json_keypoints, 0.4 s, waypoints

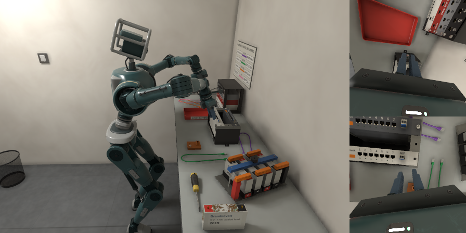R 493 -113 175, 35 1 -94, 30 -95 11, 24. L 481 224 237, 37 -1 -93, 93 4 37, 9. Base. Camera 250 -1205 712, 2 90 -44, 100 -2 0
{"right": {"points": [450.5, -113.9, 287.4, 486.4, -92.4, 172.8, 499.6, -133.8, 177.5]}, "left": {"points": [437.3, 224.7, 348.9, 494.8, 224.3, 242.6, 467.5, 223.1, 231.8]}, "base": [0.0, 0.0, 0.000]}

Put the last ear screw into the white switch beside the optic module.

{"right": {"points": [411.4, -149.3, 274.4, 422.7, -135.2, 153.7, 456.0, -162.3, 161.6]}, "left": {"points": [437.3, 224.5, 348.9, 490.5, 223.9, 240.8, 471.9, 223.1, 233.5]}, "base": [-0.1, 0.0, 0.000]}
